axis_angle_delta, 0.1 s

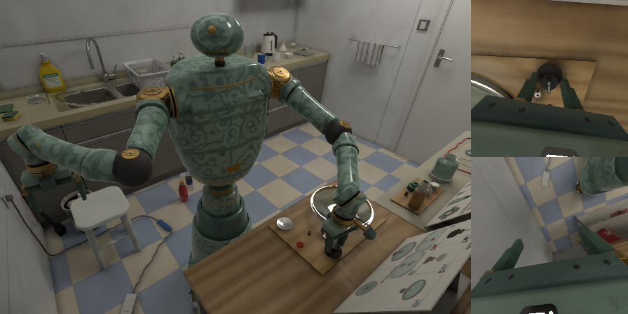R 152 -579 219, 0 0 -100, 0 100 0, 110. L 559 162 43, -1 1 -100, -1 -100 -1, 46. Base. Camera 916 -379 771, -74 37 -56, 46 89 -1

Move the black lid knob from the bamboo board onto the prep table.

right position: 0.0 0.0 0.0
left position: 0.0 0.0 0.0; rotation: 0.32 -0.95 0.00 0.6; gripper: 2.7
base: 0.0 0.0 0.0
